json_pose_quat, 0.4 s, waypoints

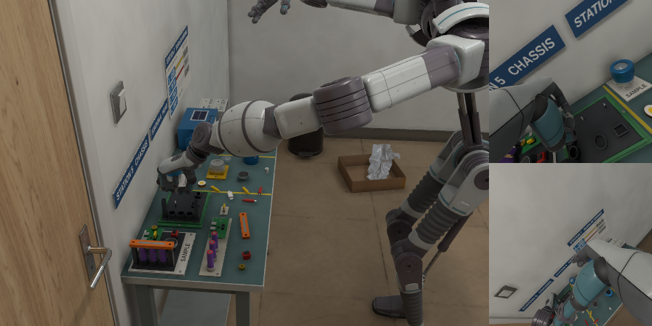R 604 25 1373, 46 73 -51, 70 -65 -30, 119, tips 21 -14 152, 30 130 154, 6 130 155. L 867 317 880, 4 0 -100, -100 2 -4, 0, tips 24 -43 133, 27 -71 135, 9 -55 80. Base. Camera 504 1614 1807, 10 -85 -52, -99 -11 -1
{"right": {"position": [0.604, 0.025, 1.373], "rotation": [0.311, -0.825, -0.277, -0.382], "gripper": 0.119, "thumb": [0.021, -0.014, 0.152], "index": [0.030, 0.130, 0.154], "middle": [0.006, 0.130, 0.155]}, "left": {"position": [0.867, 0.317, 0.880], "rotation": [0.013, -0.698, 0.716, -0.014], "gripper": 0.000, "thumb": [0.024, -0.043, 0.133], "index": [0.027, -0.071, 0.135], "middle": [0.009, -0.055, 0.080]}, "base": [0.000, 0.000, 0.000]}

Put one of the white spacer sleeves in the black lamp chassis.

{"right": {"rotation": [0.312, -0.825, -0.277, -0.381]}, "left": {"position": [0.879, 0.317, 0.859], "rotation": [0.022, -0.724, 0.689, -0.014], "gripper": 0.001, "thumb": [0.025, -0.046, 0.132], "index": [0.028, -0.069, 0.134], "middle": [0.009, -0.055, 0.081]}}
